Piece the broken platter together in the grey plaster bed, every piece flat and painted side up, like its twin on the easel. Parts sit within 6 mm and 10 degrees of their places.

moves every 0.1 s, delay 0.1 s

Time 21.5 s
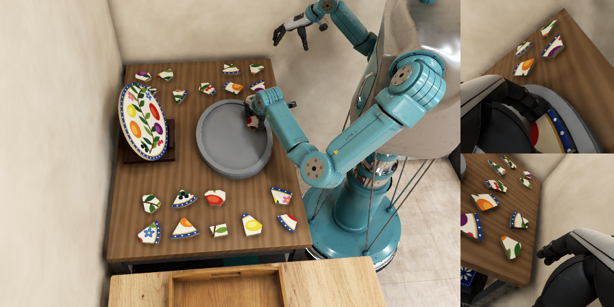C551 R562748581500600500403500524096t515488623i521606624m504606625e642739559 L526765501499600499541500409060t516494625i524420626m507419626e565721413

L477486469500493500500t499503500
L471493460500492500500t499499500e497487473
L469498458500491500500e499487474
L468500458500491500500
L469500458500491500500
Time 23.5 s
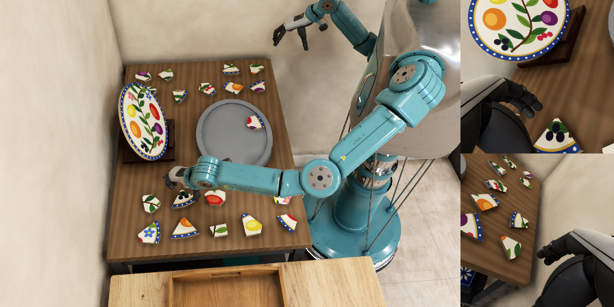C551 R562748581500600500403500524096t515488623i521606624m504606625e642739559 L471766424501600500584500446072t515497625i524410626m507410626e559705396

hold
L500510500t500498500i500501500m500503500
L500520500t500496500i500504500m500505500
L501520501
L500513500500500501500t500496500i500504500m500505500
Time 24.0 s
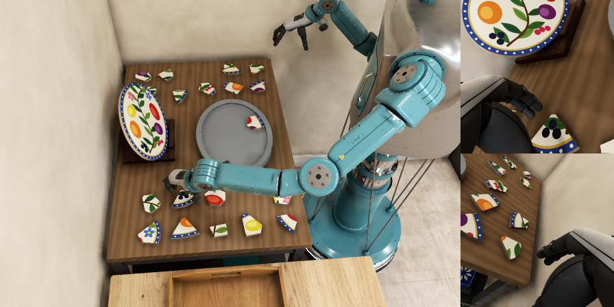C551 R562748581500600500403500524096t515488623i521606624m504606625e642739559 L471771424501600500585499447066t515494625i524412626m507413626e558707399

L500507500t500496500i500504500m500505500
Li500504500m500505500
Lt500497500i500504500m500505500
Lt500496500i500505500m500505500
Lt500496500i500505500m500506500
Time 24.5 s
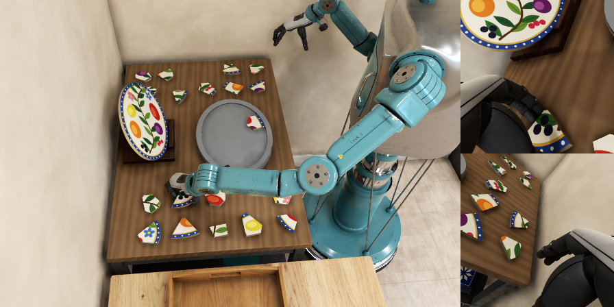C551 R562748581500600500403500524096t515488623i521606624m504606625e642739559 L471774424500600500585500447055t515489625i524418626m507420626e558707399

Lt500496500i500505500m500506500
Lt500496500i500502500m500506500
Lt500501500i500500499m500506500
Lt500497499i500502499m500502499
Lt500492499i499505499m500503498
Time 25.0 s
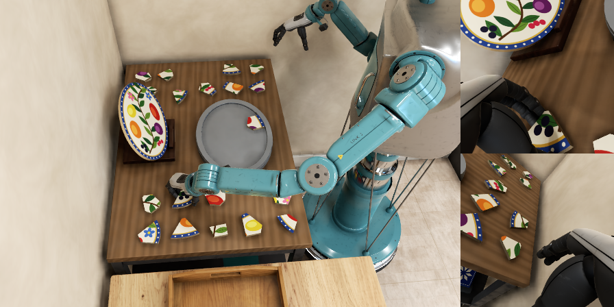C551 R562748581500600500403500524096t515488623i521606624m504606625e642739559 L471774424500600500585500447049t515488625i524422625m507426626e558707399

Lt501487499i499506500m500503499
Lt501489499
L500498500t501488499i500506500m500505499
L500487501500501500500
L502475503500503500500
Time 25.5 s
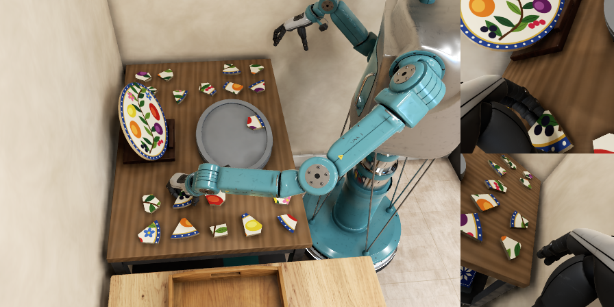C551 R562748581500600500403500524096t515488623i521606624m504606625e642739559 L471773424500600500585500447047t515486624i524423626m507426625e559707399

L514469511500506499500
L528471521499509498500
L538481529498511498500e514495477
L542491532499512498500
L544498534499512497500
